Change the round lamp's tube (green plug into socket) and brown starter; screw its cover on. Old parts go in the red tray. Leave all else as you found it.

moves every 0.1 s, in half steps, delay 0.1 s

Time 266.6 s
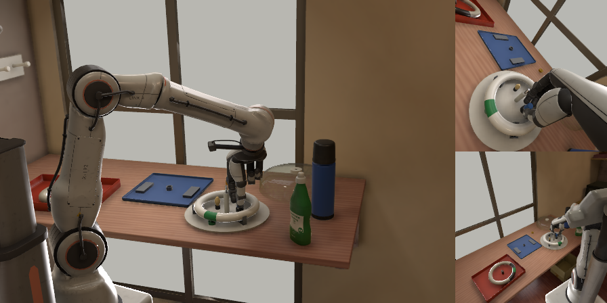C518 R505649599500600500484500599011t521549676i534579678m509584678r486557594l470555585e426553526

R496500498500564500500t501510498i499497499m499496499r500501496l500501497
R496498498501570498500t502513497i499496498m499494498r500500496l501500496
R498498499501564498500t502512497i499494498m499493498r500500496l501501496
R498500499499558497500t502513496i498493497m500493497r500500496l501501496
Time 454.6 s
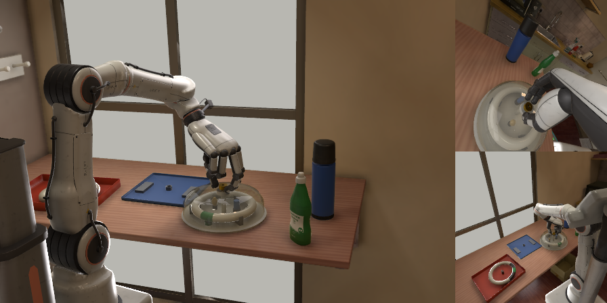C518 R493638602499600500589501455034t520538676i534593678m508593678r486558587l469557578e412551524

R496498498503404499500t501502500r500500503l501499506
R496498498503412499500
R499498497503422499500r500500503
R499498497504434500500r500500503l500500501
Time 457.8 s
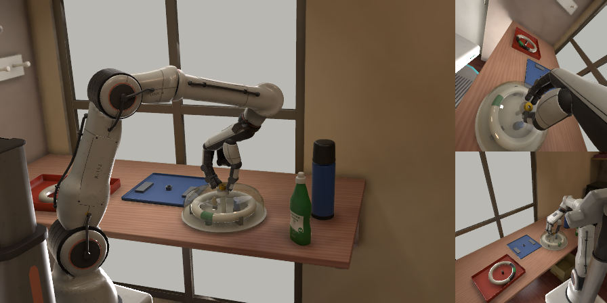C518 R493638602500600500419500559025t521543676i533590678m509589678r486557593l469556584e436557534

Rt500503500i500497500m500495500
Rt500499500i500496500m499500500
Ri500496500m500501499
Rm500501500
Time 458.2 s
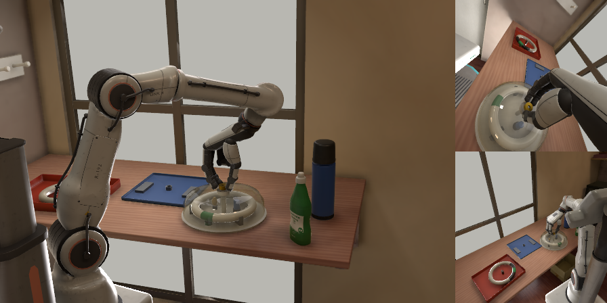C518 R493638602500600500419500559022t521543676i533586678m509587678r486557593l469556584e436557534

Ri500496500
Ri500496500
Ri500501500
Rt501505499i500499499m500497499
Rt501511497i499496498m500494497r500500496l501501496
Rt501510498i499496499m500495498
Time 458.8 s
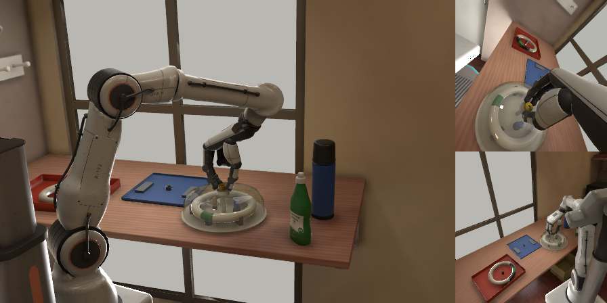C518 R493638602500600500419500559019t521545676i533583677m509586677r486557592l470556583e436557534

Rt501510498i499495499r500500496l501501496
Rt501512497i499494498m499496499r500500496l501501497
Rt501513496i499493497m499495498r500500496l501501497
Rt501515496i499492498m500494498r500501496l500501497
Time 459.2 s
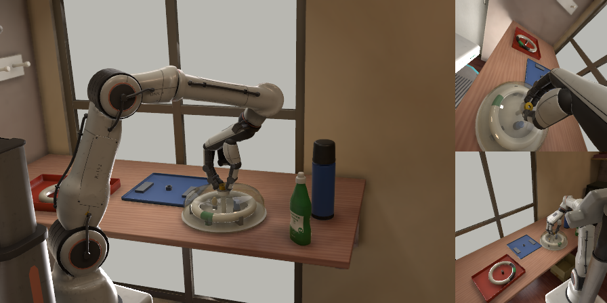C518 R493638602500600500419500559016t521546676i533583677m508584677r486557587l470557578e436557534

Ri499492498r500501496l500501497
R498498499500510500500t501515496m500494498r500501496l500501497
R498498499500536500500t501517495i498491497r499501496l500501497
R498500499501558498500t502519494i498490496m499493497l500501497
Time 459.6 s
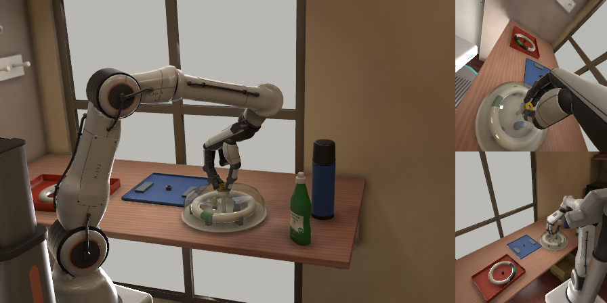C518 R493638602500600499427500568015t520546676i534582678m509584677r486558582l470559574e433556532

R498500499501564498500t503520494m499492497r499502498
R498500499501566498500t506520494i498491497
R500500500501568498500r500502499
R500500500502566496500r500502499
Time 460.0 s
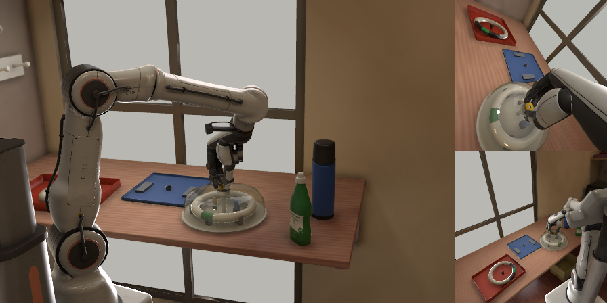C518 R493638602499600499468500595014t517546676i533580677m508584677r486560580l469560572e420552524

R500502500502566496500
R500502500499566497500t509520494
R500502500499566497500
R501502498499564497500
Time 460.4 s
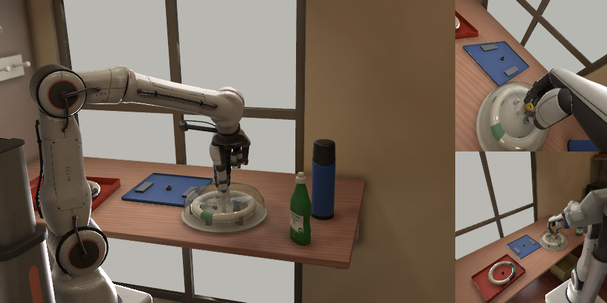C518 R492637602499600500516500599014t516546676i534580677m508584677r486561579l469560572e407551517

R501504498499560497500t511521494m500491496
R501504498499554497500
R502504496499550497500
R502504496497548497500t514521494
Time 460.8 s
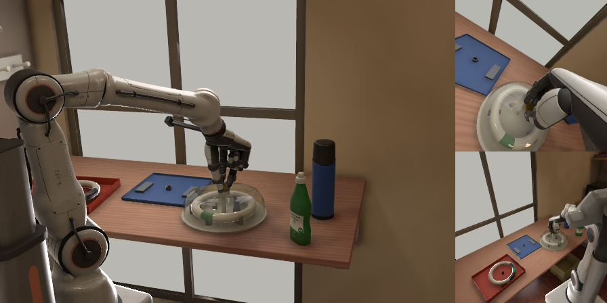C518 R492637602499600501554499584014t515547675i534580677m509586677r486561579l469560572e398552510

R500500500500494500500
hold
Rt516520494m499488495
hold
